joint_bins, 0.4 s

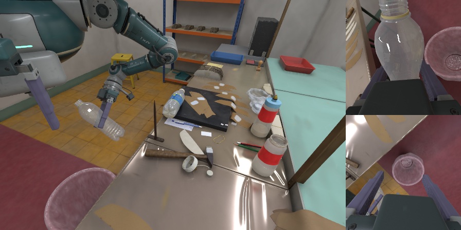R joints 92 4 -76 91 -88 104 -92, 294 24 1017, 0 0 -100, 0 -100 0, 80. L joints -4 63 -115 127 -84 -66 55, 52 111 806, 61 -49 -62, -79 -31 -53, 56. Torso joints 556. Camera 583 174 1208, -73 34 -59, 39 92 4

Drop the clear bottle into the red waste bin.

128 128 128 128 128 128 128 255 154 76 139 75 188 180 152 171 128
